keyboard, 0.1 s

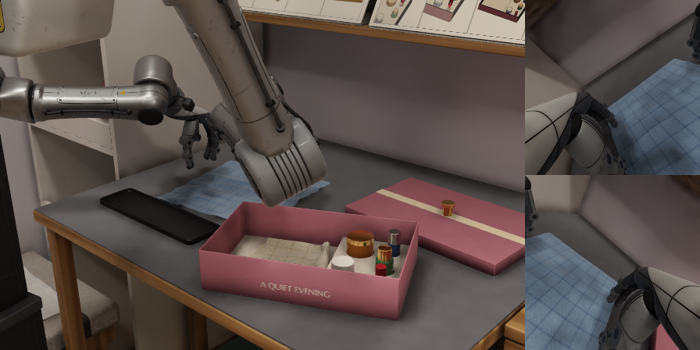R 34 538 1329, 0 100 1, 57 -1 82, 47, tips 13 19 134, 26 83 135, 7 83 135, -11 43 71. L -153 538 1461, 0 100 1, -58 1 -82, 48, tips 13 -18 134, 26 -83 135, 7 -83 135, -11 -44 72. Base. Camera 595, -1 37 93, 100 3 0

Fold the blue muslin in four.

R> a1 f4 s1 L> a1 f4 s1
